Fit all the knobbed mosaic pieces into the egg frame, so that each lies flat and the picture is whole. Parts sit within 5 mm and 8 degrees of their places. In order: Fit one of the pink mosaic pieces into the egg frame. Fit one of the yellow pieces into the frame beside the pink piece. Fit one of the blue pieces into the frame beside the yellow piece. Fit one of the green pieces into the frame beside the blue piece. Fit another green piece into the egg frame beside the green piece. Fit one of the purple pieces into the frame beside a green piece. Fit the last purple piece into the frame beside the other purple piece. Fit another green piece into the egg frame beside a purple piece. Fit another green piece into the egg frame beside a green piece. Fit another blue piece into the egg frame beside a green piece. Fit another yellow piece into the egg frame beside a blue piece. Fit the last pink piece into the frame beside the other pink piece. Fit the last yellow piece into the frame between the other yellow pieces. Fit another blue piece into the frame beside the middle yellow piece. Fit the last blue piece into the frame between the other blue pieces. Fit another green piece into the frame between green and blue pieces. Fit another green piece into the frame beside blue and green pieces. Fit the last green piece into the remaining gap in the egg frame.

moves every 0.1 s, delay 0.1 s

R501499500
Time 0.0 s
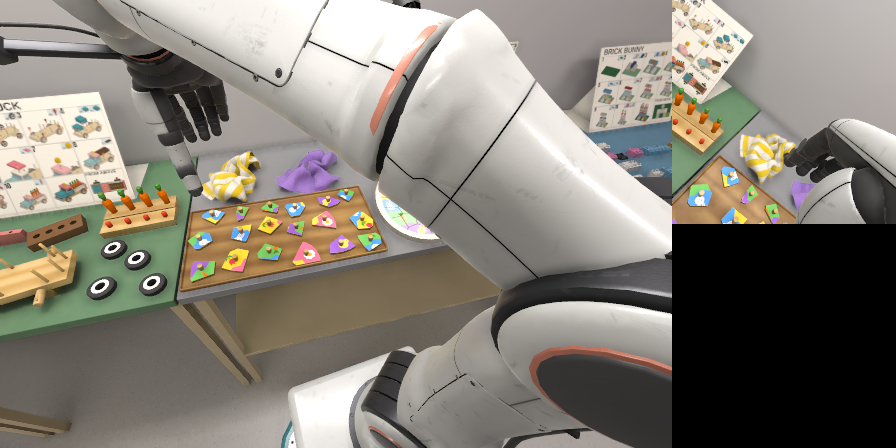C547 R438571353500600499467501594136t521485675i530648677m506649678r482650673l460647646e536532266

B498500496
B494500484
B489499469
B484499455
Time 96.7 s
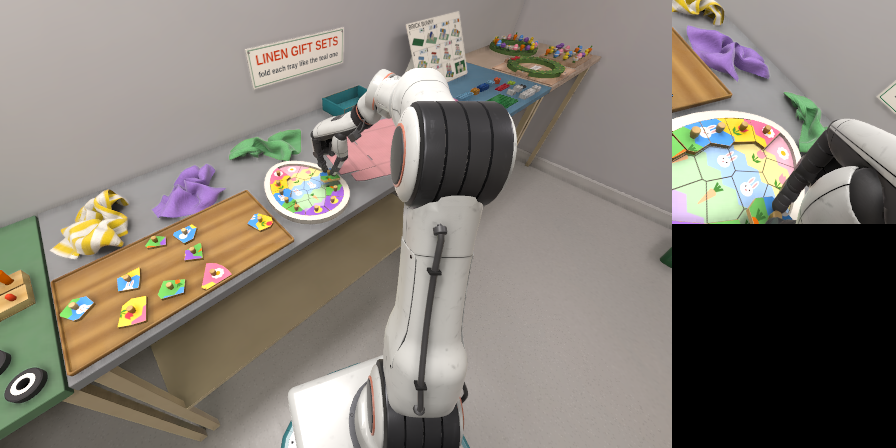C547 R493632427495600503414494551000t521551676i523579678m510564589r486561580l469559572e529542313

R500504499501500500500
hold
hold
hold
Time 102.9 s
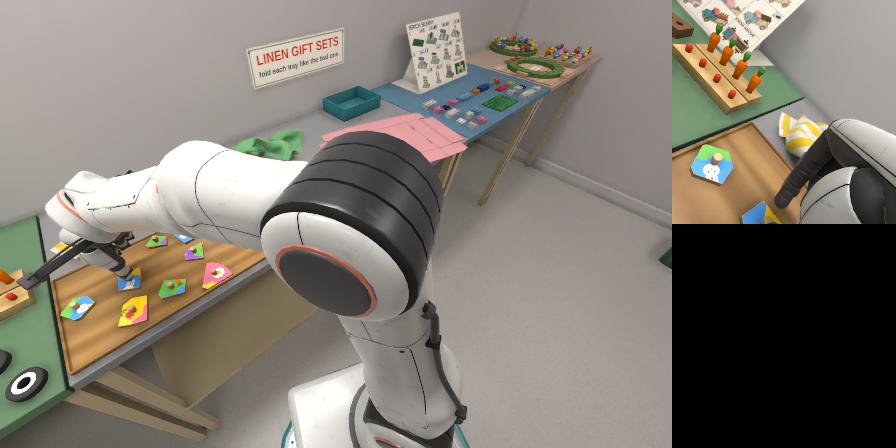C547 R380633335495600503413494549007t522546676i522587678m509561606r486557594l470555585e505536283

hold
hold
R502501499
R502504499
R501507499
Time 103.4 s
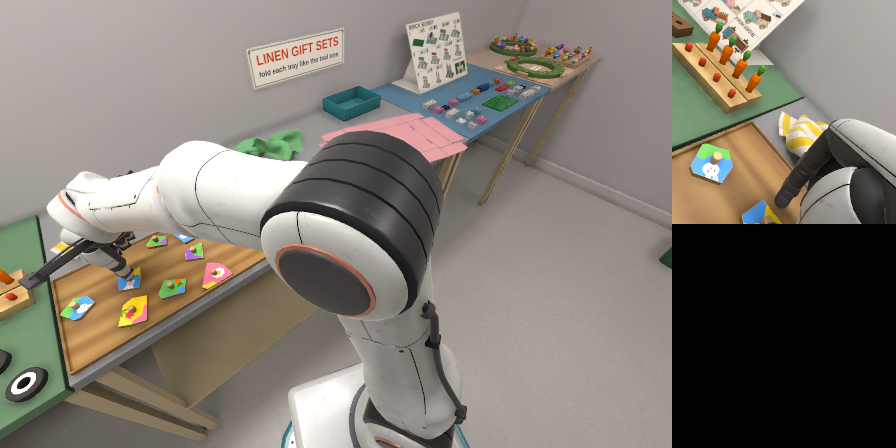C547 R380634335495600503413494549007t522546676i522587678m509561606r486557594l470555585e504536283

R501509499t500501500i500498500
R501508500t500504500i501496500
R501505500
R501502500i500496500
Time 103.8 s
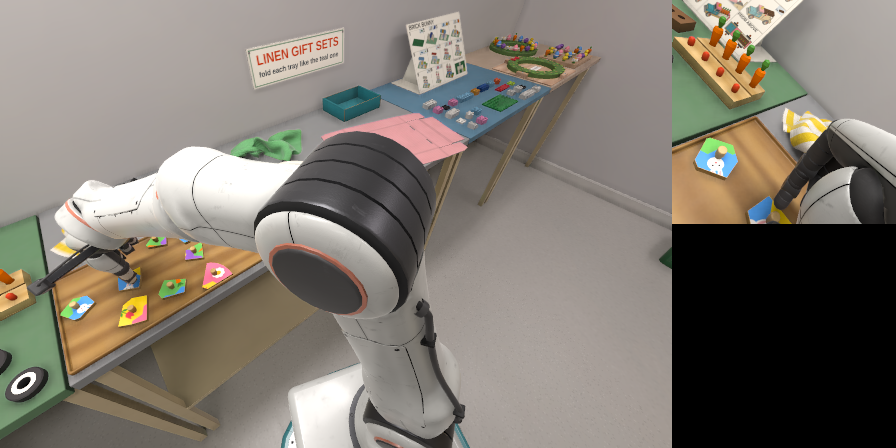C547 R380638335495600503413494549002t522549676i523583678m509561606r486557594l470555585e503537283

Rt500503500i500496500
R501499500t500503500i500496500
Rt500503500i499500500
Rt500502499i501497499m500500499
Rt500505498i501493497m500500496r500500497l500501497
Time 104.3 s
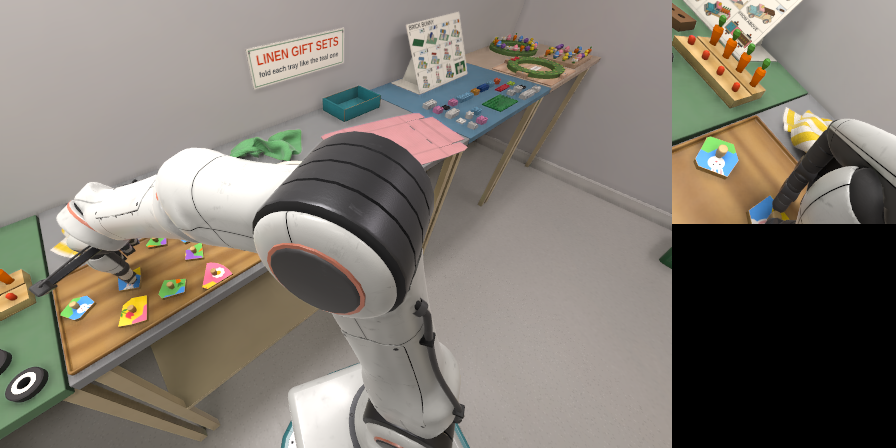C547 R380638335495600503413494549000t522551677i522582679m509561606r486557594l470555585e503537283

R501494500t501508497i502489496m500499495r500500496l501500496
R502487500i501491497m500500495r500500496l501501496
R504478502m500500495r500500496l501501496
R507476505499499500500t501509498m500500495r500500496l501501496
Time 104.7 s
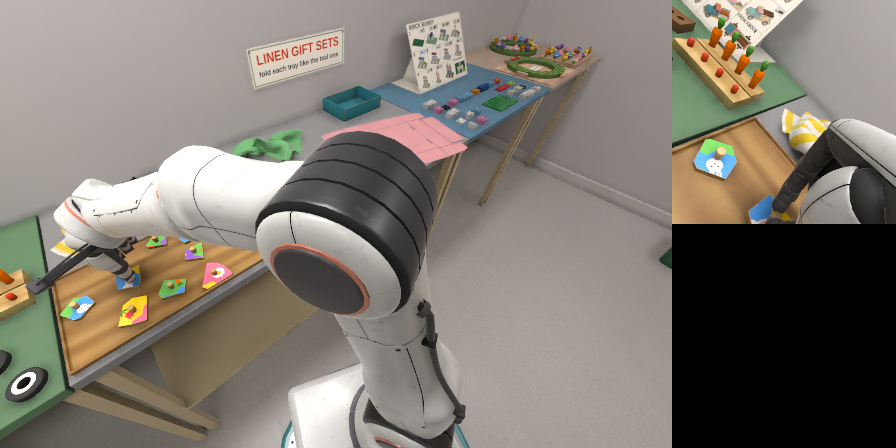C547 R380635336495600503413494549000t522551676i523579677m509561600r486557589l470556581e505536283

R515478513500498500500m500500496r500501496
R523484521500497500500m500500496r500501496l500501497
R532491528500495500500m500500496r499501496l500501497
R537496533500495500500
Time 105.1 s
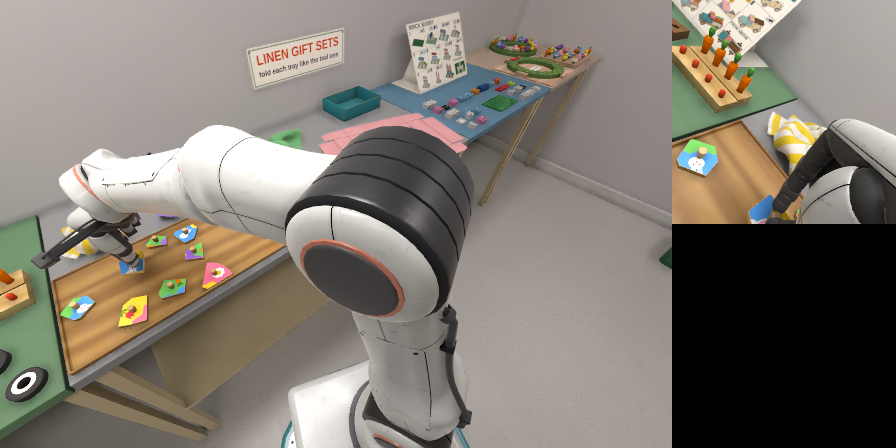C547 R388626343494600503411493546000t522551676i523579678m509562595r486558584l470557576e511534282

R540499536500495499500m500500496r499501497l500501497
R540500537500494499500
R542500538500494499500m500501497r500502498l500501498
R543500538500494500500
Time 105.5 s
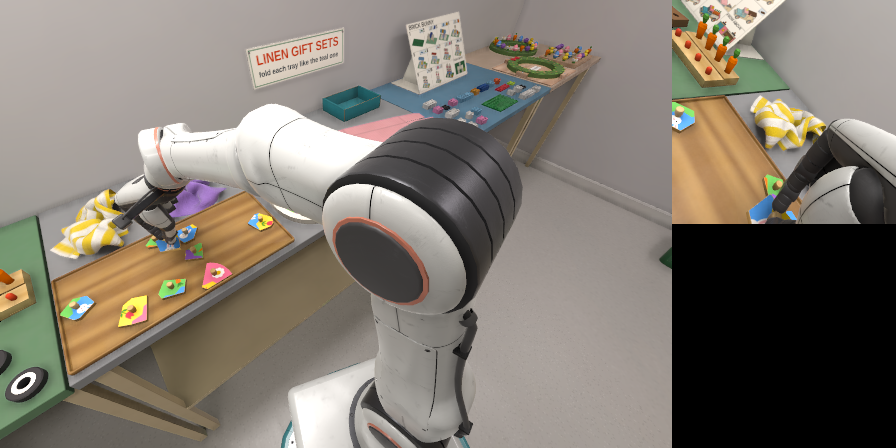C547 R404626359494600502408494538000t522551676i523579678m509562591r486559581l469559573e516534284

R542499538500494499500m500502498r500502499
R544500541500494499500
R544500540500494499500
R545500541500494499500
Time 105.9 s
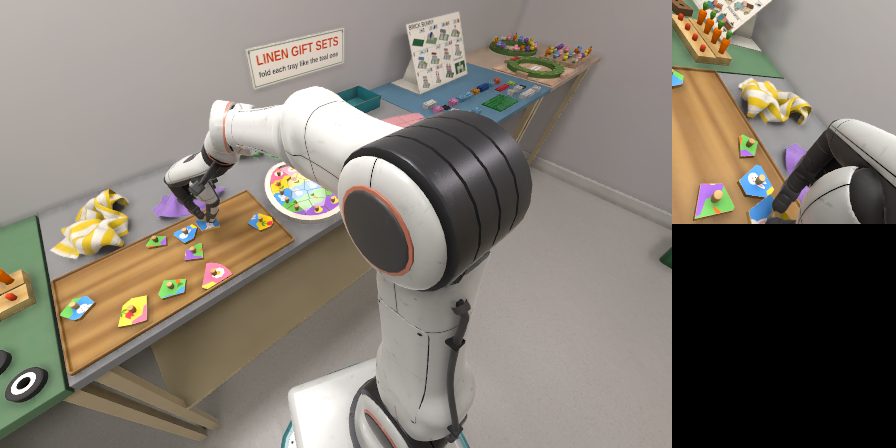C547 R422626376493600502405493530000t522551676i523579678m509564589r486560580l469559572e517535290

R544499540500494499500
R544500540500494499500
R544500539500494499500
R544500539500494499500
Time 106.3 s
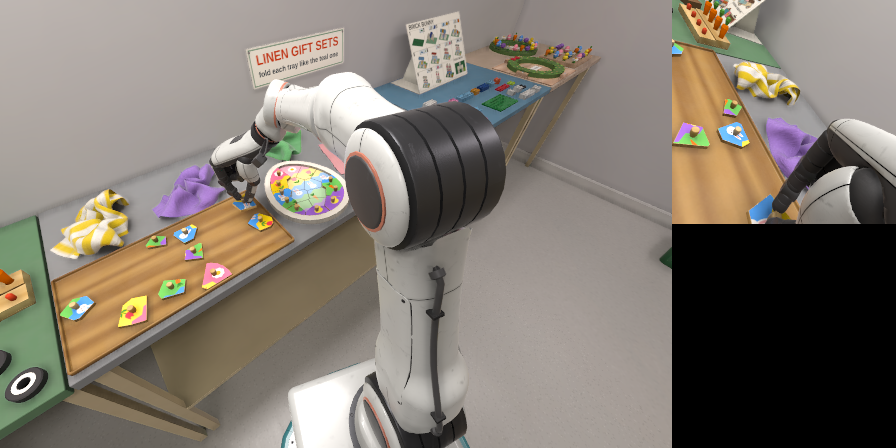C547 R441626394493600501402493520000t522551676i523579678m509564589r486560580l469559572e518538301

R544500539500494499500
R544500540500494499500
R545500541500495499500
R543500540500495499500
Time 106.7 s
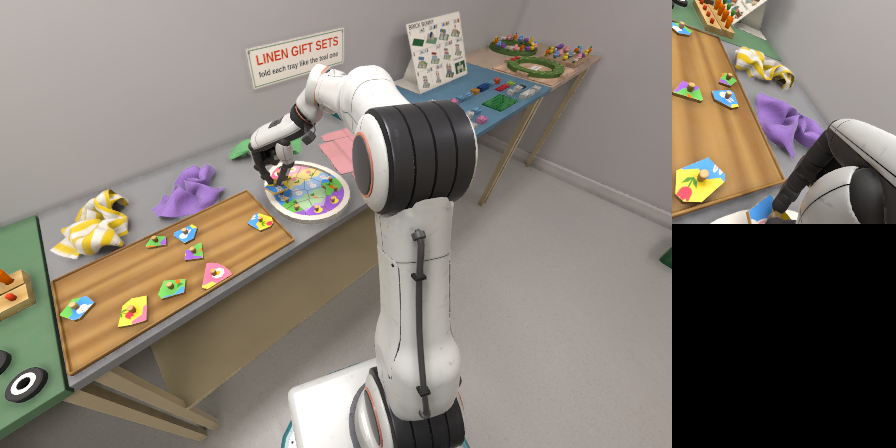C547 R460626412493600500401493511000t522551676i523579678m509564589r486560580l469559572e520545316

R542499539500494499500
R541500537501494499500
R537504533501495499500
R529508526500497499500
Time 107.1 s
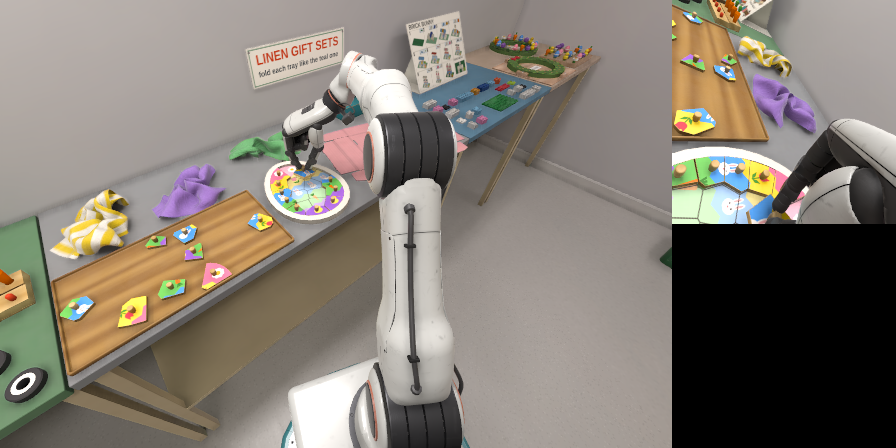C547 R478627429493600500400493502000t522551676i523579678m509564589r486560580l469559572e525556332

R517512516500498499500
R509514508
R502512502
R500509500
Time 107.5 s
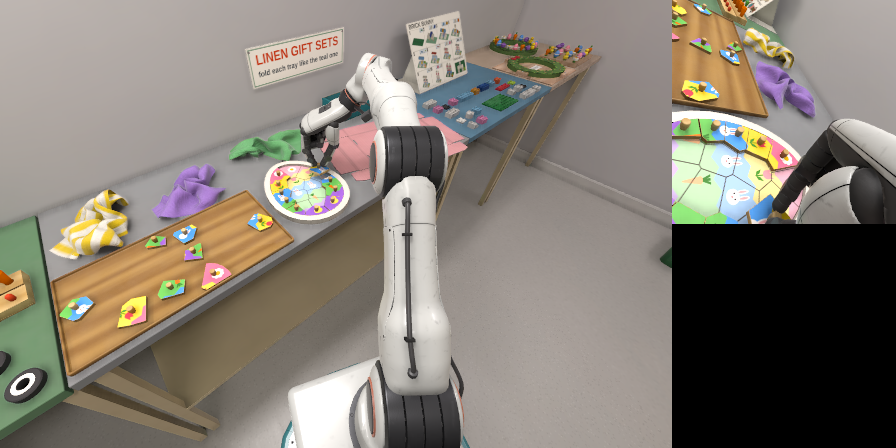C547 R485632436493600500400493500000t522551676i523579678m509564589r486560580l469559572e526562338

hold
hold
R500499498
hold
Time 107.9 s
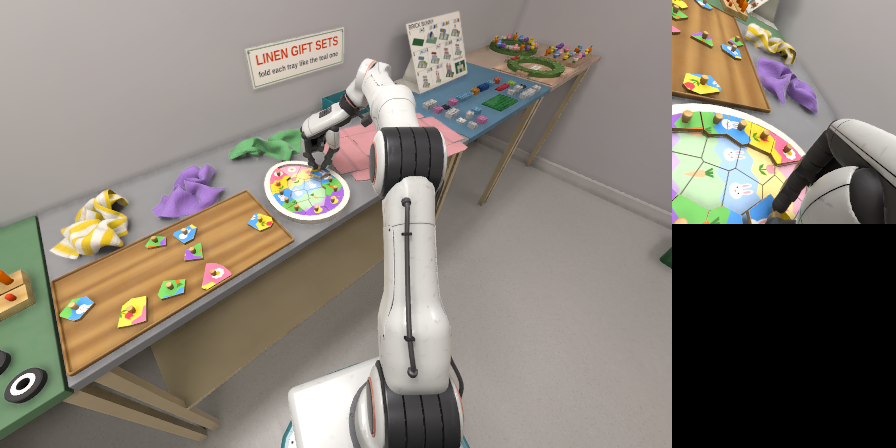C547 R485634436493600500400493500000t522551676i523579678m509564589r486560580l469559572e526562338

hold
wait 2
Rt501509497i501493498r499501499
R499499498
hold
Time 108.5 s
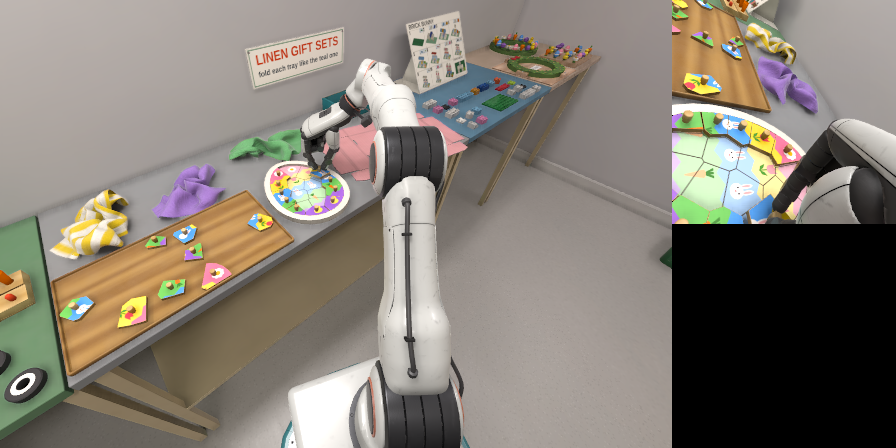C547 R485634436494600500400494500000t522551676i523580678m509564589r486561580l469559572e526562338

hold
hold
R501499499500499500500
hold
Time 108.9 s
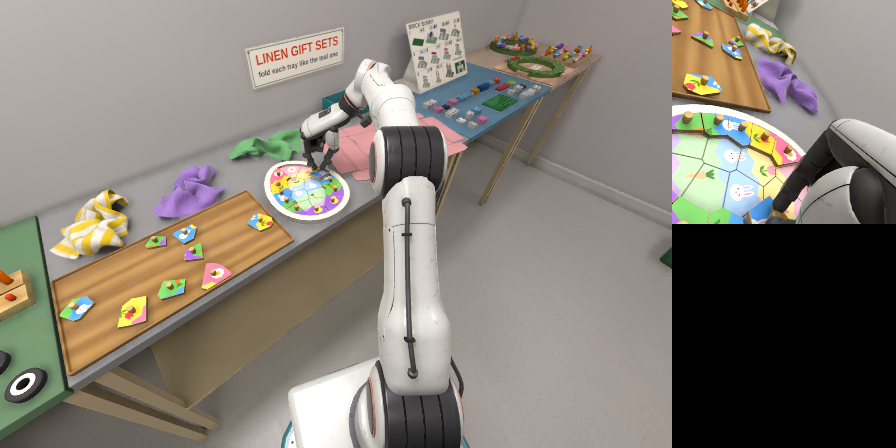C547 R484634436494600500400494500000t522552676i523580678m509564589r485561580l469559572e526562338

R501500499
hold
R501502499
R500504499
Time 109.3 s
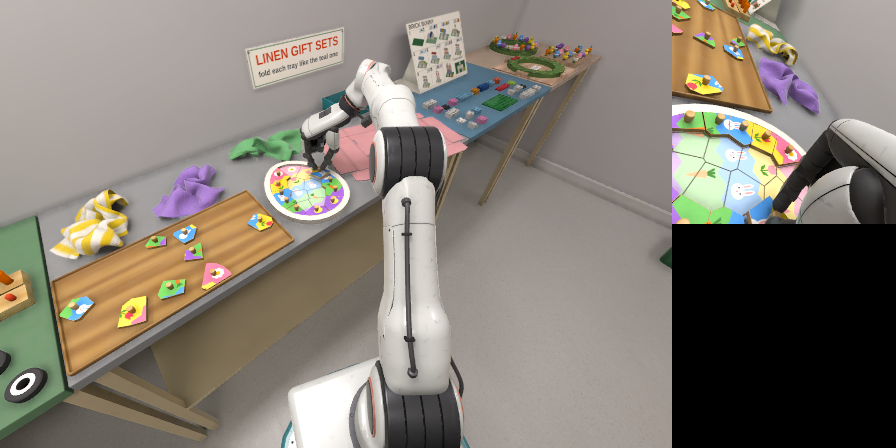C547 R485635436494600500400494499000t522552676i523580678m509564589r485561580l469559572e526562338

R501504499
R501503499
R501502500
R501501500
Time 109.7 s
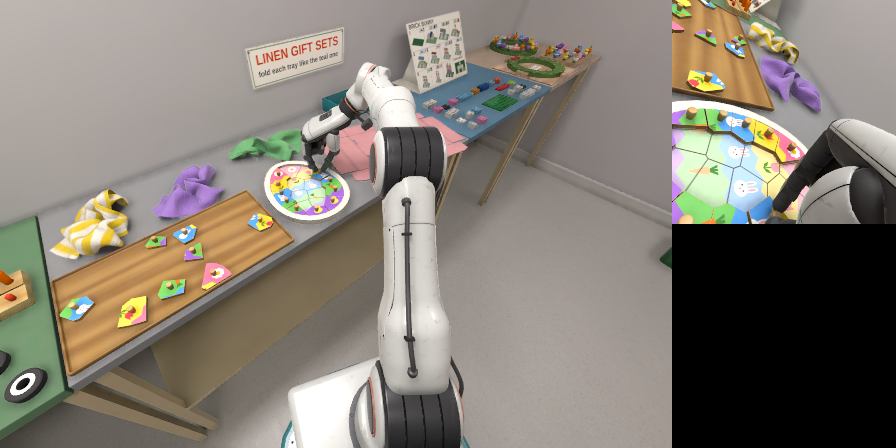C547 R485637436494600500400494499000t522552676i523580678m509564589r485561580l469559572e526563338

R501500500
hold
hold
R500500499t501506498i501494498
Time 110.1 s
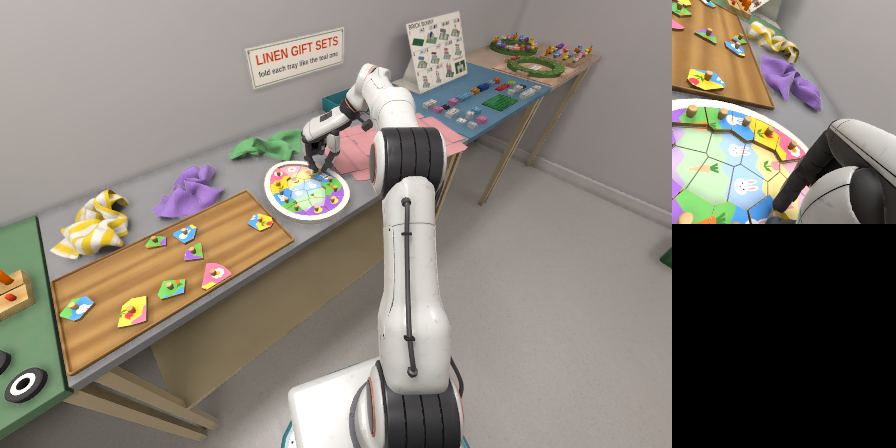C547 R485637436494600500400493499000t522552676i523580678m509564589r485561580l469559572e526563339

R500500500t500502499i500498499
R500500500t500499500i500501500
Rt500499500i500502500
Rt500498500i500502500
Rt500498500i499503500
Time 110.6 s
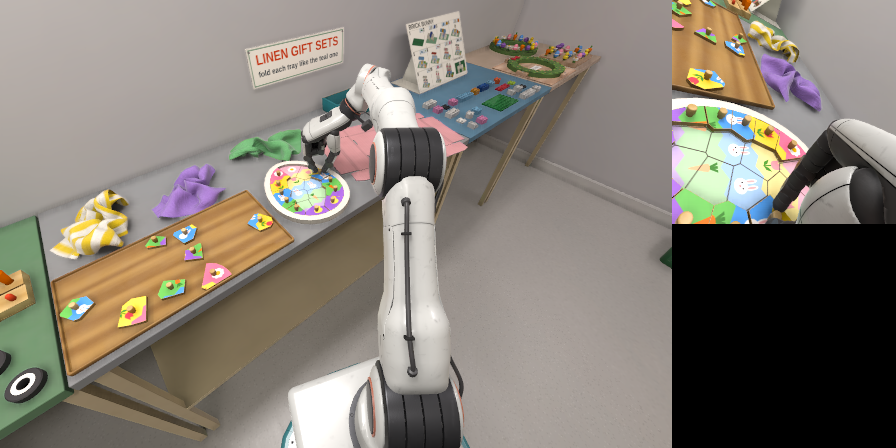C547 R485637436494600500400494499003t522549676i523582678m509564589r485561580l469559572e526563339

Rt500497500i499504500
R500498499t500498500m500500503r500499502l500499502
R500495499m500498507r501496505l501498505
R500490499i500501500m500496508r501497509l501496506
R500485498t500499501m499500507r500500506l501498507
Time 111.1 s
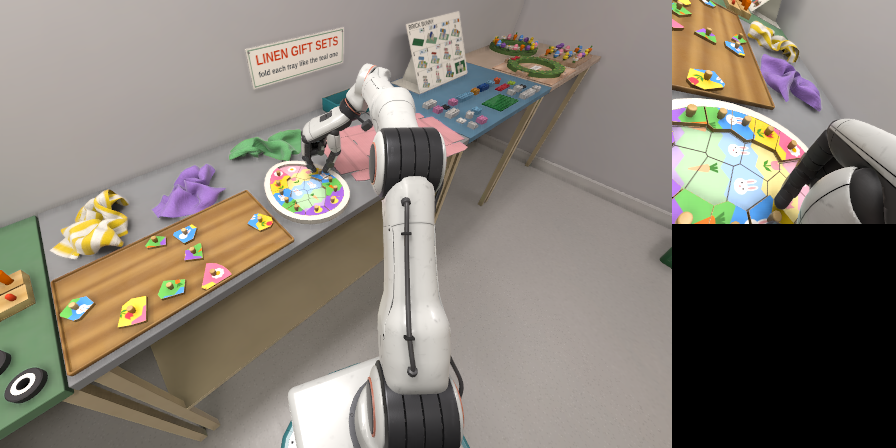C547 R485636436494600500400494499006t522547676i522586678m510563593r486558583l469557576e526563338

R498483495500499500500m499501506r500500504
R491485487500497500500m499501506r500500503l500501504
R482489478500494500500m500500503r500500503l501500503
R473493466500491500500m500500503r500500503
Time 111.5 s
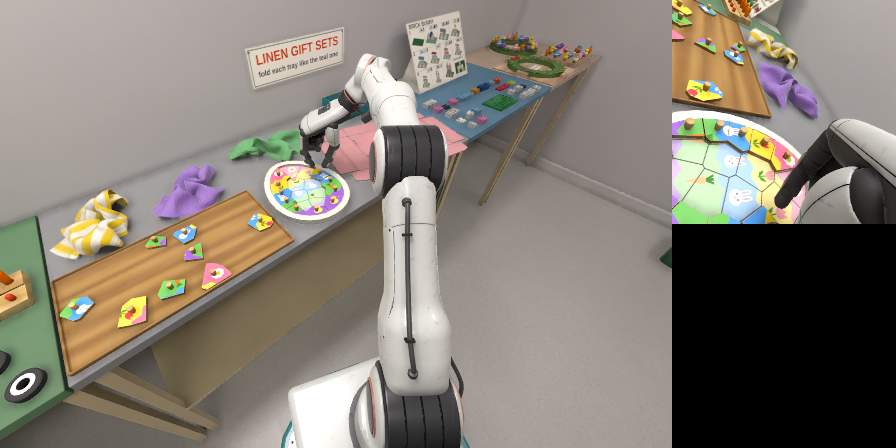C547 R482630432493600500400493496007t521546677i522586678m509562601r486558590l469556582e525559335

R467497458500490499500m500500503r500500503l501500502
R462499452499489500500l500500501
R462499452499488500500m500500502r500499502
R462500451499487500500
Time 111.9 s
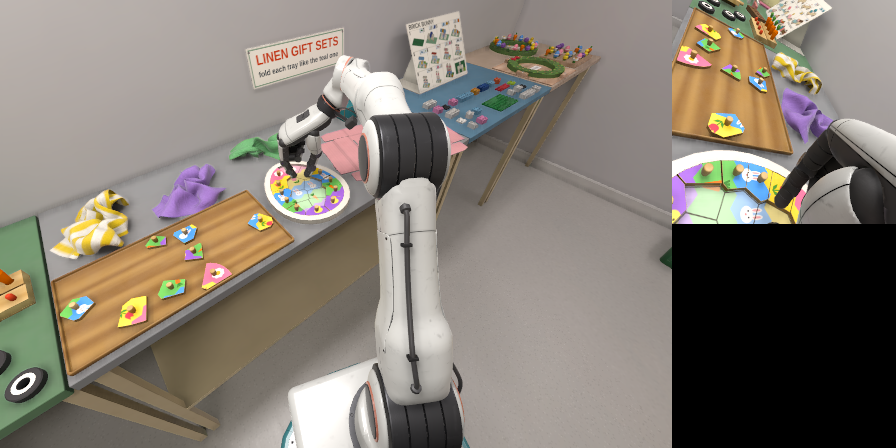C547 R468629414494600499402494480007t521546677i522586678m509562604r486558593l470556584e519549323

R463499452499488500500m500500501
R462499452499488500500
R461499451499487500500
R461500450499487501500
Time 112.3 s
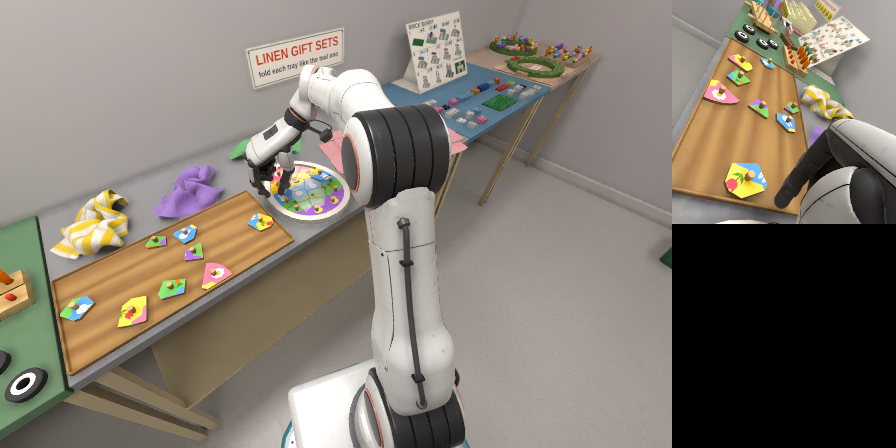C547 R451629393495600499408495462007t521546677i522586678m509562605r486557594l470556584e514544313

R462499451499488501500
R462499452498488501500
R461499451498488500500
R461500451499488500500
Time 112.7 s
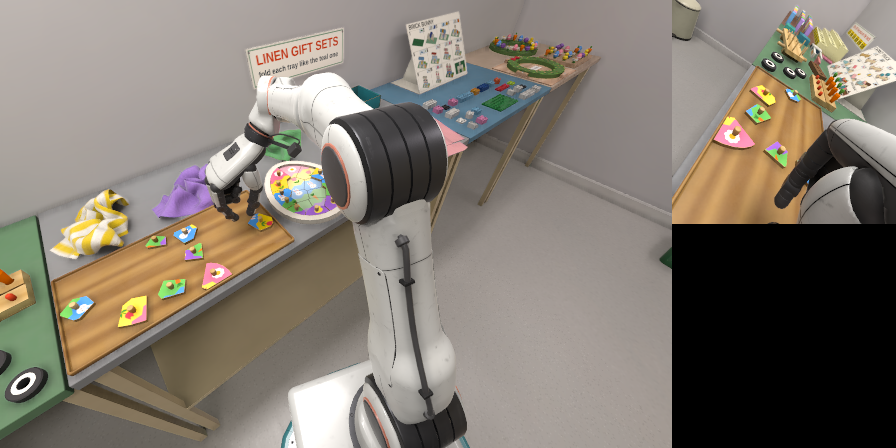C547 R434629371495600497416495445007t521546677i522586678m509562605r486557594l470556584e509541306

R463498452499488501500
R462498452499488501500
R462499452499488501500
R463499452499488501500
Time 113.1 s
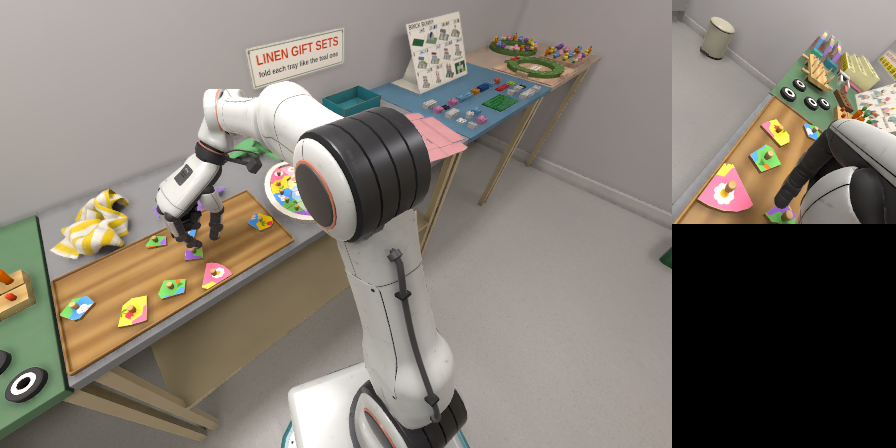C547 R418629350497600497428495431007t521546677i522586678m509562605r486557594l470556584e504541301

R463499452499488501500
R462500452499488501500
R462501453499488501500
R468505460499490501500
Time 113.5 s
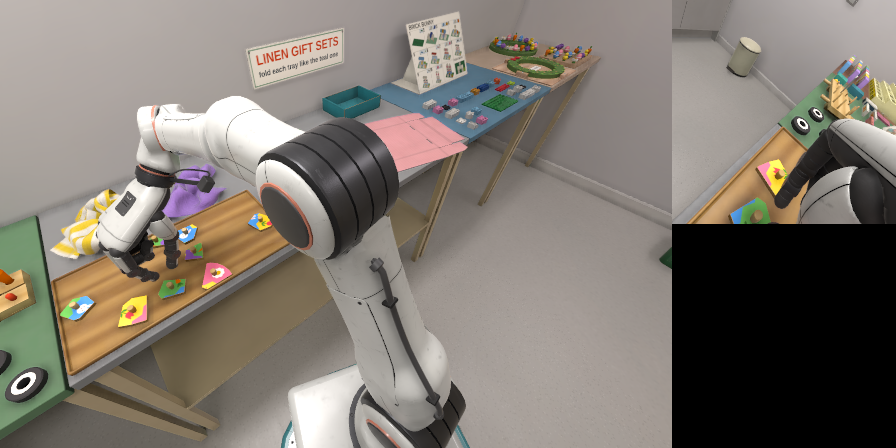C547 R402629329498600496442495419007t521546677i522586678m509562605r486557594l470556584e496543298

R475508467499492502500
R485508480499495502500
R493506491
R498503497
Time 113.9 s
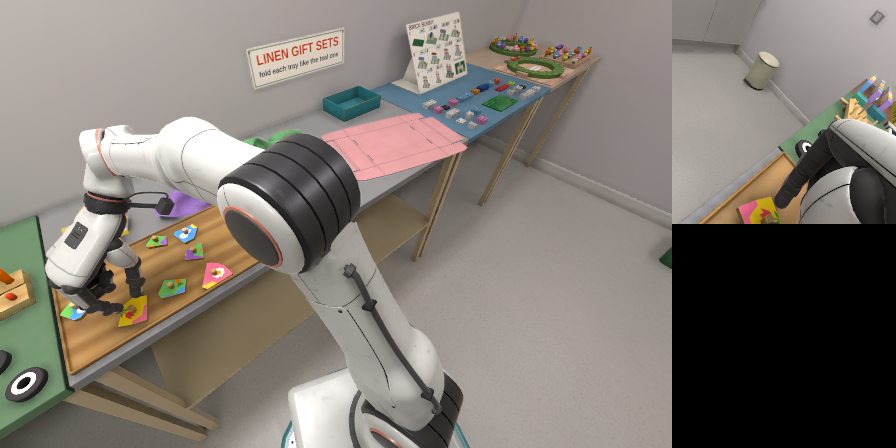C547 R392632316498600495451495413007t521546677i522586678m509562605r486557594l470556584e490545297

hold
R501499500
hold
hold
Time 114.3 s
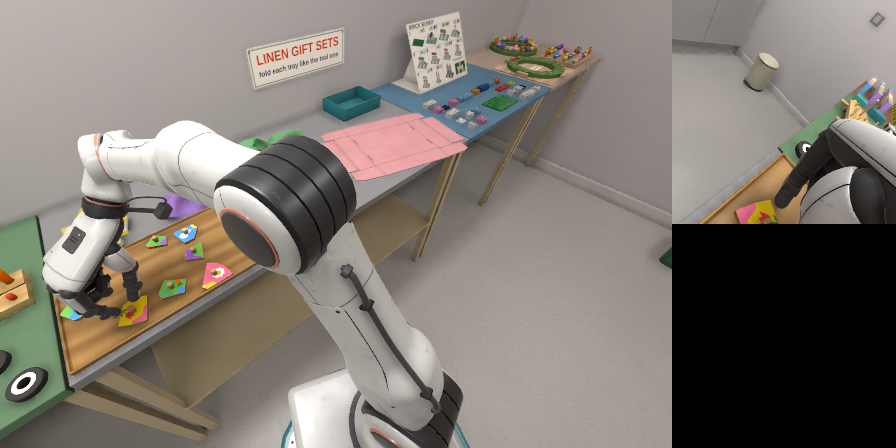C547 R392633316497600495451494413007t521546677i522586678m509562605r486557594l470556584e490545297

hold
R501499501
R502499501
hold
hold
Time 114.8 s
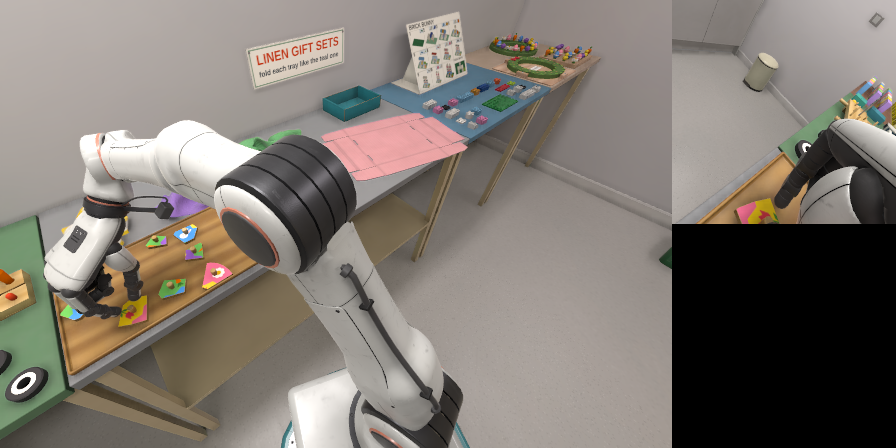C547 R392633316497600494451494413007t521546677i522586678m509562605r486557594l470556584e490545297

hold
R501501500
R501504500
R501507500
R501508500t500504500i500498500
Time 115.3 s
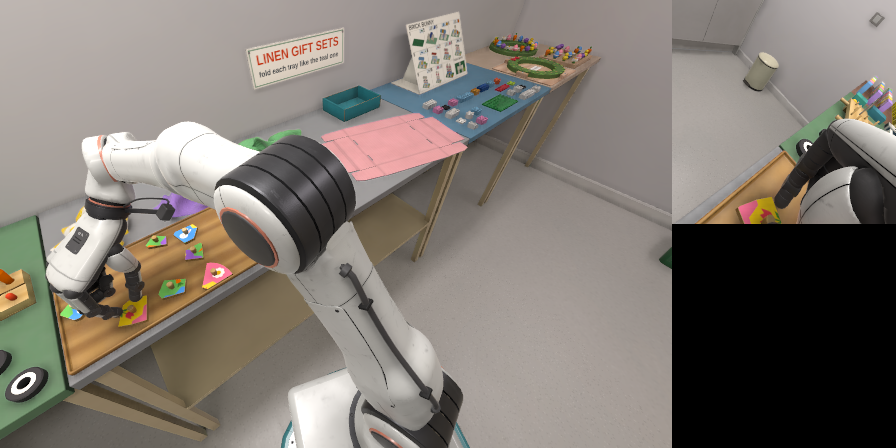C547 R392635316497600494451494413007t521546677i522586678m509562605r486557594l470556584e490545297

R501507500t500506500i500496500
R501505500t500506500i500496500
R501503499t500506500i500496500
Rt500505499i501496500
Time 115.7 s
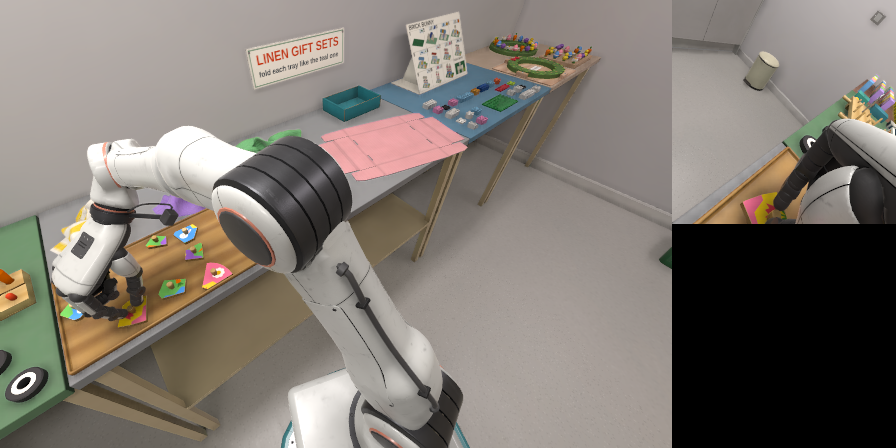C547 R392638316497600494451494413000t521552677i522583678m509562605r486557594l470556584e489546298

Rt500503499i500497499m500500499r500500499
Rt501506497i501494497m500500496r500501497l501500498
Rt501510496i501491496m500499495r500500496l501501496
R501498500t501510497m500500495r500500496
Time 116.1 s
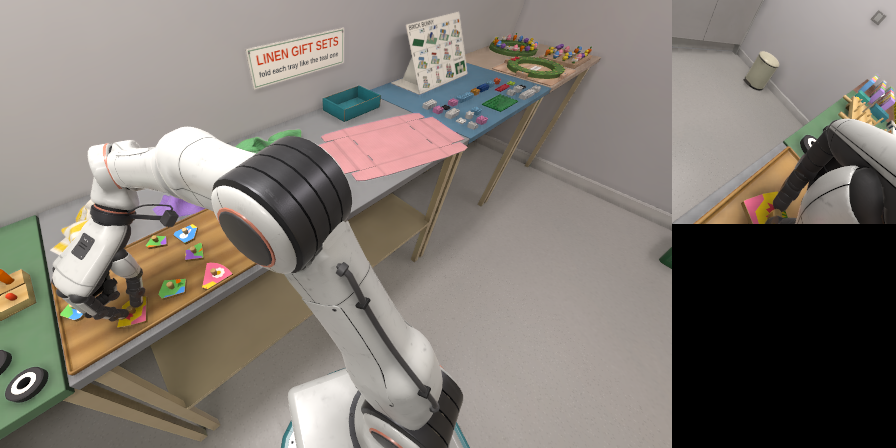C547 R392638316497600495451494413000t522553676i523582677m509562602r486557591l470556582e489546298

R501493500i501492498m500500495r499500496l501501496
R502486500m500500496r499500496l501501497
R503479501500501500500m500500496r500501496l500501497
R505476504500504500500m500500496r500501496l500500497
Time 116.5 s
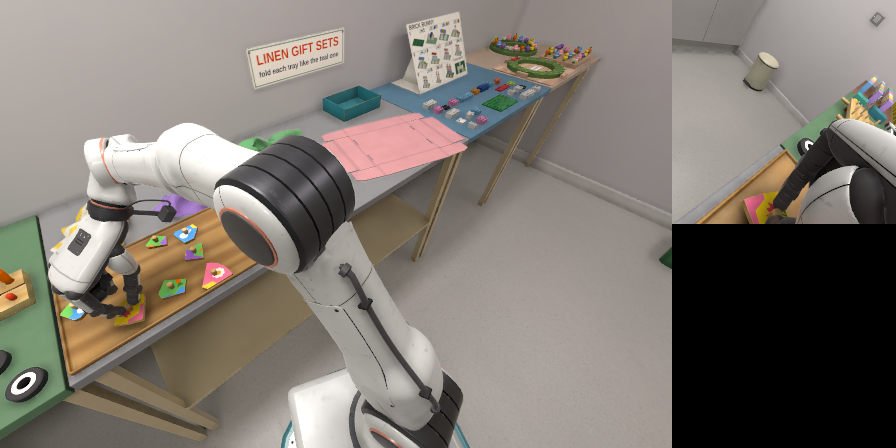C547 R392633317497600495450494413000t522553676i523582678m509562597r486557586l470558578e491545297

R509478511500511500500m500500496r500501496l500501497
R514484519500517500500m500500496r500501496l500501497
R520491526500523500500m500500496r500501496l500501497
R523497530500528500500
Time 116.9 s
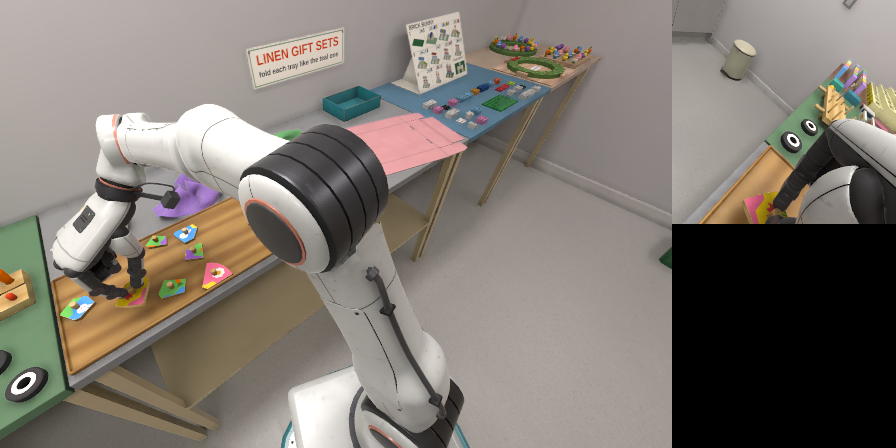C547 R397626325496600495430494428000t522553676i523582678m509563592r486559581l469559574e500540294

R524499533500530501500m500501497r499502498l500501498
R525499533501530501500
R525499533501530500500
R525499534501531500500
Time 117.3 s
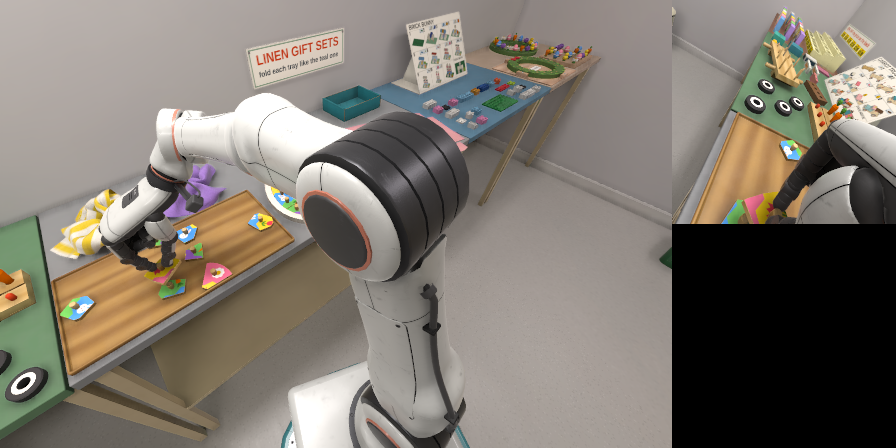C547 R407626339494600497406493466000t522553676i523582678m509564590r486560580l469560572e512535288

R525499534501531500500
R524499533502530500500
R524499533502530500500
R524499532502529500500
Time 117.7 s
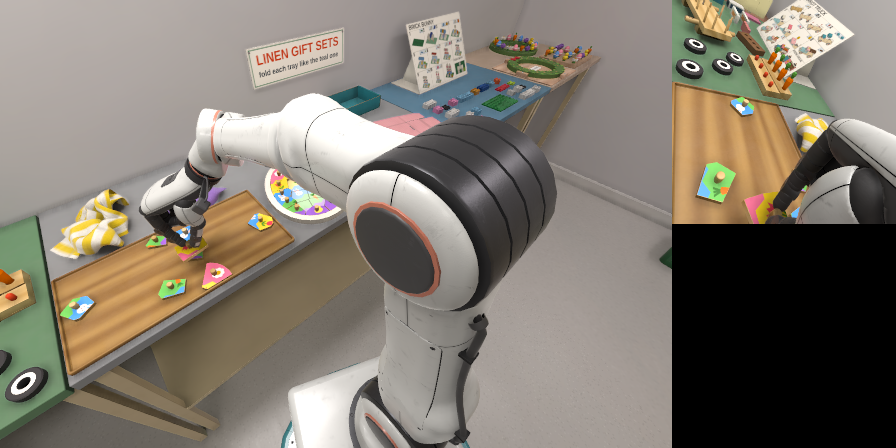C547 R417626355493600499401493512000t522553676i523582678m509564589r486560580l469560572e520533282

R523499532502529499500
R521498530501528499500
R521498530501527499500
R520499528502524499500
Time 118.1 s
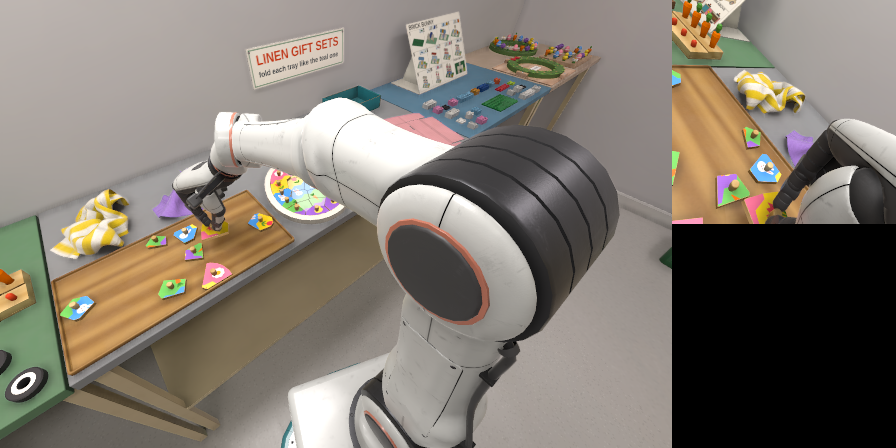C547 R426626368494600501415494552000t522553676i523582678m509564589r486560580l469560572e524532278

R519500526502523499500
R517499525502522499500
R516498524502522499500
R517499524502522499500
